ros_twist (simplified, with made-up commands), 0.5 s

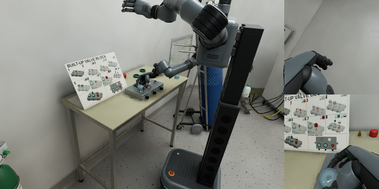R 477 63 927, 11 66 -74, 95 -29 -12, 27, tips 16 14 124, 26 71 125, 6 45 63, -14 43 56. L 494 165 1439, 74 -64 -21, -67 -67 -33, 96, tips 17 13 122, 29 -106 123, 6 -107 125, -18 -107 121. Base. Camera 31 1163 1493, 32 -82 -47, -92 -39 5

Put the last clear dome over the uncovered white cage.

right_twist: {linear: {x: -0.002, y: -0.011, z: 0.025}, angular: {x: 0.00, y: 0.00, z: 0.00}}
right_gripper: {position: 0.045}
right_thumb: {thumb_x: -0.001, thumb_y: -0.023, thumb_z: 0.000}
right_index: {index_x: 0.002, index_y: 0.029, index_z: 0.001}
right_middle: {middle_x: 0.000, middle_y: 0.000, middle_z: 0.013}
right_ring: {ring_x: 0.000, ring_y: -0.007, ring_z: 0.013}
left_twist: {linear: {x: 0.000, y: 0.000, z: 0.000}, angular: {x: 0.00, y: 0.00, z: 0.00}}
left_gripper: {position: 0.096}
left_thumb: {thumb_x: 0.000, thumb_y: 0.000, thumb_z: 0.000}
left_index: {index_x: 0.000, index_y: 0.000, index_z: 0.000}
left_middle: {middle_x: 0.000, middle_y: 0.000, middle_z: 0.000}
left_ring: {ring_x: 0.000, ring_y: 0.000, ring_z: 0.000}
cmd_vel: {linear: {x: 0.000, y: 0.000}, angular: {z: 0.000}}
